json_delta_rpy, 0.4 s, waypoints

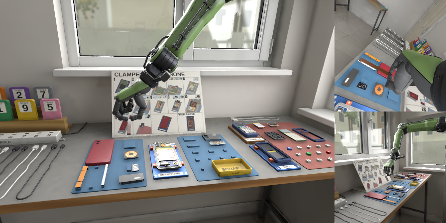R 404 -493 144, 4 -1 -100, 100 -5 4, 1, tips 17 35 106, 19 56 108, 6 45 62, -10 43 56. Base. Camera 383 94 375, -16 -93 -32, -99 17 2

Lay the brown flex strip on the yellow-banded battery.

{"arm": {"position": {"x": -99.1, "y": -26.9, "z": -79.5}, "rotation": {"roll": 0.0, "pitch": 0.2, "yaw": 0.0}, "grip": 0.00, "thumb": {"thumb_x": 0.6, "thumb_y": 4.2, "thumb_z": -2.1}, "index": {"index_x": 0.6, "index_y": -3.9, "index_z": -2.1}, "middle": {"middle_x": 0.0, "middle_y": 0.0, "middle_z": -0.1}, "ring": {"ring_x": 0.0, "ring_y": -0.4, "ring_z": 0.3}}}
